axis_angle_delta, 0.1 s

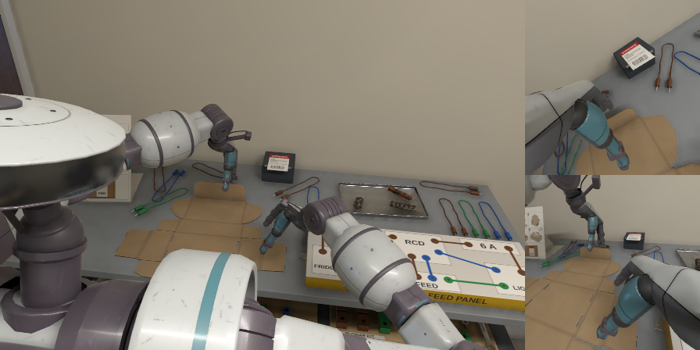R 695 -201 940, -3 58 -82, 100 5 0, 64, tips 21 1 156, 21 117 156, 9 54 93. L 938 -41 959, -21 -2 -98, -98 -3 21, 106, tips 22 6 154, 30 -118 157, 6 -123 155. Base. Camera -223 -279 1711, 85 9 -53, 12 -99 3

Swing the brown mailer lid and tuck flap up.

right position: 0.0 0.0 0.0; gripper: 6.0; thumb: 0.0 0.2 -0.3; index: 0.0 -0.7 -0.1; middle: 0.0 0.0 0.0
left position: 0.4 -0.1 -0.1; rotation: 0.44 -0.75 0.49 0.1; gripper: 10.4; thumb: 0.0 0.0 0.0; index: 0.0 -0.7 -0.3; middle: 0.0 0.5 0.0
base: 0.0 0.0 0.0
